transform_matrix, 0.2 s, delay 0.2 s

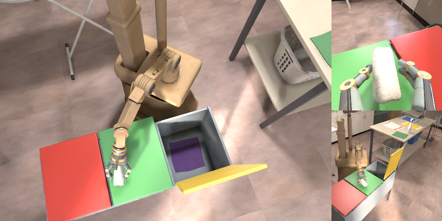R 100 -575 732, 24 -73 -64, -92 -39 11, 51, tips 0 -35 122, 10 29 123, -10 30 123. Camera 316 -516 1780, -16 29 -95, 88 47 0
matrix: 0.325 -0.916 0.237 0.100 -0.557 -0.388 -0.735 -0.575 0.765 0.106 -0.636 0.732; gripper: 0.051; thumb: 0.000 -0.035 0.122; index: 0.010 0.029 0.123; middle: -0.010 0.030 0.123

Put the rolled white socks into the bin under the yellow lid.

matrix: 0.298 -0.929 0.220 0.144 -0.668 -0.367 -0.647 -0.525 0.682 0.046 -0.730 0.760; gripper: 0.032; thumb: 0.000 -0.018 0.119; index: 0.010 0.017 0.121; middle: -0.010 0.017 0.121
